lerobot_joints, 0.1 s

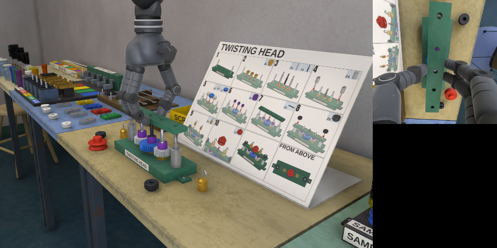R joints 126 17 -113 119 -64 24 3, 605 28 117, 0 -1 -100, -99 -14 0, 28, tips 0 -25 175, 15 26 177, -15 26 177. Torso joints 466. Base. Camera 316 -657 334, 46 83 -31, 88 -48 0
{"j1.pos": 125.6, "j2.pos": 17.1, "j3.pos": -113.0, "j4.pos": 119.3, "j5.pos": -64.2, "j6.pos": 23.7, "j7.pos": 2.7, "grip.pos": 19, "thumb_x.pos": 0.0, "thumb_y.pos": -25.0, "thumb_z.pos": 175.3, "index_x.pos": 15.2, "index_y.pos": 25.9, "index_z.pos": 177.4, "middle_x.pos": -15.2, "middle_y.pos": 25.7, "middle_z.pos": 177.5, "t1.pos": 466.3, "forward.pos": 0.0, "left.pos": 0.0, "turn_left.pos": 0.0}

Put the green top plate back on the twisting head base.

{"j1.pos": 125.4, "j2.pos": 17.1, "j3.pos": -113.0, "j4.pos": 119.2, "j5.pos": -64.2, "j6.pos": 23.5, "j7.pos": 2.7, "grip.pos": 9, "thumb_x.pos": 0.0, "thumb_y.pos": -1.4, "thumb_z.pos": 165.5, "index_x.pos": 15.2, "index_y.pos": 5.4, "index_z.pos": 170.5, "middle_x.pos": -15.2, "middle_y.pos": 5.1, "middle_z.pos": 170.5, "t1.pos": 466.3, "forward.pos": 0.0, "left.pos": 0.0, "turn_left.pos": 0.0}
